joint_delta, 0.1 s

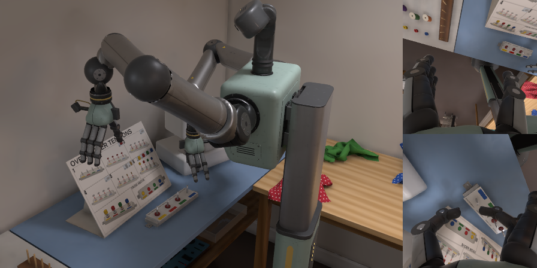R joints 95 35 -116 132 -69 -13 49, 350 -148 121, 1 1 -100, -70 72 0, 31, tips 0 -25 129, 23 102 129, 0 23 130, -23 99 132. L joints 162 53 -140 121 -84 38 -128, 410 340 428, 0 0 -100, 0 -100 0, 126, tips 0 76 145, 23 -74 147, 0 -74 147, -23 -74 147. Torso joints 806. Base. Camera -312 1330 1047, 35 -83 -43, -92 -40 2

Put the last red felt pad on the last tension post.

R517620476545494489421501t500500500i500500500m500500500r500503497 L499501499501500498500500 B500500500
